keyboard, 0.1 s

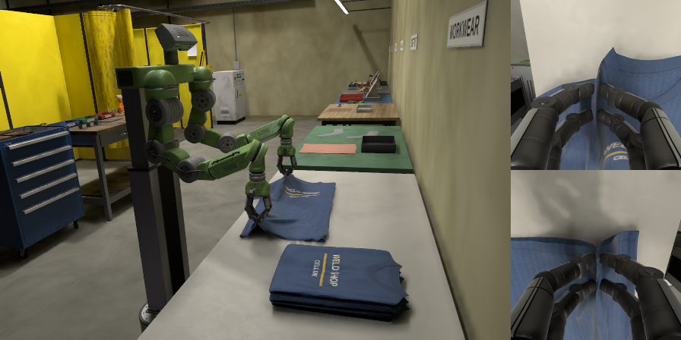R -13 574 1344, 0 100 0, -97 0 26, 1, tips 18 -5 146, 18 11 147, -18 10 147, -18 -6 147. L 136 575 1917, 0 100 0, 96 0 -27, 1, tips 18 9 146, 18 -9 147, -18 -9 146, -18 8 146. Base. Camera 1448, -1 28 96, 100 5 0

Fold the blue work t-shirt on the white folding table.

R> r11 x1 L> r11 x1
